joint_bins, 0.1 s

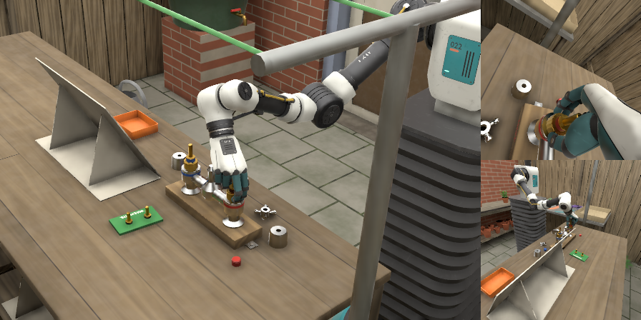R joints 46 16 70 47 -100 -59, 586 -260 120, 0 -1 -100, 44 90 -1, 29, tips 16 25 124, 24 67 125, 7 69 125, -10 43 56, -22 42 51. Torso joints 400. Base. Camera 1471 617 949, -62 -60 -51, -71 71 2

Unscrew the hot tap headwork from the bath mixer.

141 126 104 126 121 100 38 129 122 130 128 130 129 128 131 129 128 128 128 128 128 128 128 128 128 128
